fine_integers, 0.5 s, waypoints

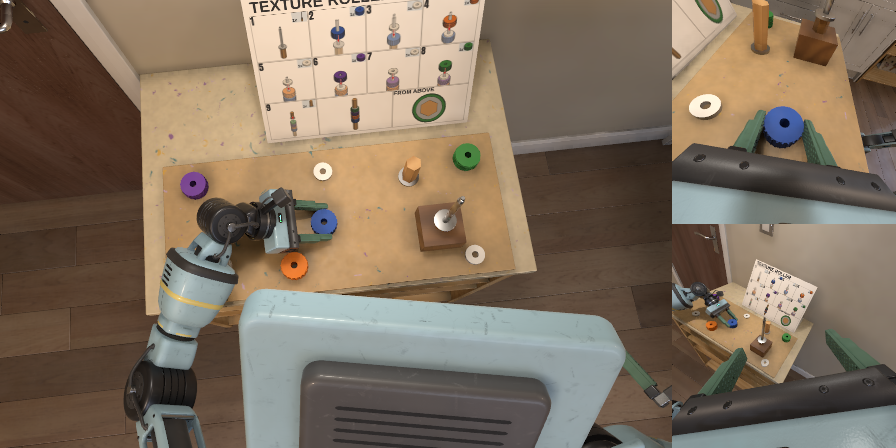R 238 -360 406, 90 15 -42, 33 -85 41, 110. L 558 -46 32, -15 -82 -56, -98 19 -1, 51. Base. Camera 312 7 1030, 23 -7 -97, -33 -95 0
23792,-36004,40586,23908,7833,15872,11000,55772,-4643,3246,14469,-17594,7828,5081,0,0,0

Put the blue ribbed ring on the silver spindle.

23793,-36003,40586,23908,7832,15871,11000,55165,-6059,11235,14567,-17541,7878,4116,-4,7,1
